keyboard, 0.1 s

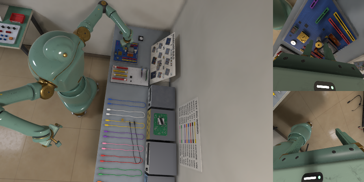R -359 1095 45, 0 100 0, -40 0 -92, 110. L 85 1292 852, 0 100 0, 89 0 45, 36. Base. Camera 1371, 13 94 31, 99 -14 0

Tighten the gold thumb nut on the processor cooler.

L> q3
